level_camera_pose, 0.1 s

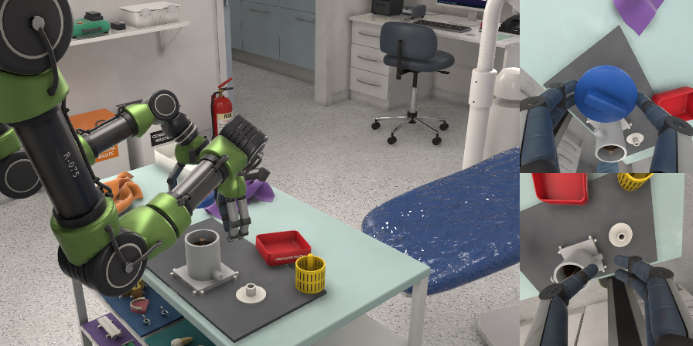R -75 640 1121, 0 100 0, 43 0 -90, 22, tips 0 -20 146, 12 19 146, -12 19 146. L -168 665 1340, 0 100 0, 100 0 -2, 78, tips 0 48 145, 12 -47 147, -12 -48 146. Base. Camera 1665, -1 42 91, 100 3 0
R481660530500600500543500410022t500500500i500500500m500500500 L458666585500600500600500498078t500500500i500500500m500500500 B500500500

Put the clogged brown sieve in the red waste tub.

R469660539500600500543500410023 L458666585500600500600500498063t500483499i500515499m500515499
